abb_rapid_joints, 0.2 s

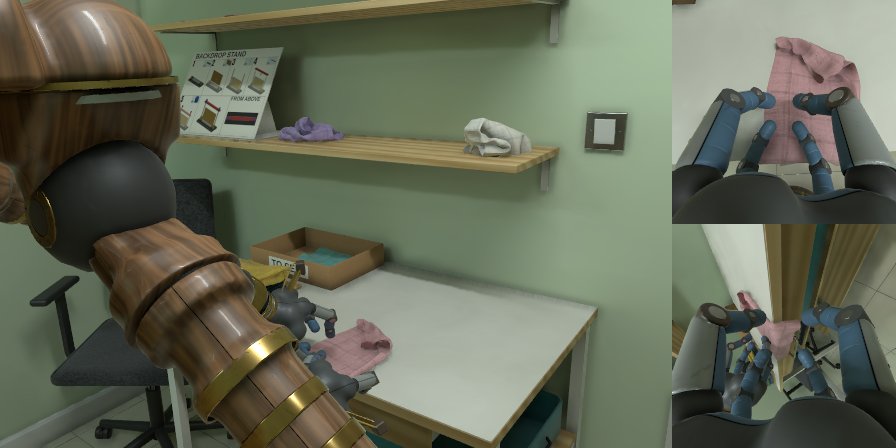R joints 92 57 -143 137 -20 -50 -59, 521 -157 22, 80 30 -52, -56 68 -47, 75, tips 0 -47 179, 47 0 179, 0 47 179, -47 0 179. L joints 35 64 -113 119 8 -85 -133, 661 8 37, 74 -5 -67, 42 -74 52, 43, tips 0 31 179, 30 0 179, 0 -31 179, -34 -2 180. Torso joints 282. Base. Camera -189 -724 617, 76 59 -28, 61 -79 -4
T_ROB_R: MoveAbsJ [91.7,57.4,-142.8,137.3,-20.1,-49.5,-59.0], vmax, fine, tool0;
T_ROB_R: g_MoveTo 75.1;
T_ROB_R: Set_thumb [0.0,-47.3,179.0];
T_ROB_R: Set_index [47.0,-0.1,179.1];
T_ROB_R: Set_middle [0.0,47.4,179.1];
T_ROB_R: Set_ring [-47.2,0.1,179.2];
T_ROB_L: MoveAbsJ [34.6,63.9,-113.0,119.3,7.8,-84.7,-132.7], vmax, fine, tool0;
T_ROB_L: g_MoveTo 42.6;
T_ROB_L: Set_thumb [0.0,30.8,178.6];
T_ROB_L: Set_index [30.4,0.2,178.8];
T_ROB_L: Set_middle [-0.3,-31.4,178.6];
T_ROB_L: Set_ring [-34.1,-2.1,180.3];
Set_torso [281.6];
Set_base [0.0,0.0,0.0];

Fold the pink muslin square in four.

T_ROB_R: Set_thumb [0.0,-47.4,179.0];
T_ROB_R: Set_index [46.9,-0.1,179.0];
T_ROB_R: Set_middle [0.0,46.8,179.0];
T_ROB_R: Set_ring [-47.7,0.1,179.2];
T_ROB_L: MoveAbsJ [34.8,64.7,-112.3,121.6,8.7,-86.6,-132.8], vmax, fine, tool0;
T_ROB_L: g_MoveTo 45.8;
T_ROB_L: Set_thumb [0.0,32.6,178.6];
T_ROB_L: Set_index [33.2,0.2,178.8];
T_ROB_L: Set_middle [-0.5,-32.8,178.6];
T_ROB_L: Set_ring [-36.1,-2.1,180.3];
Set_base [-0.2,-0.2,0.0];
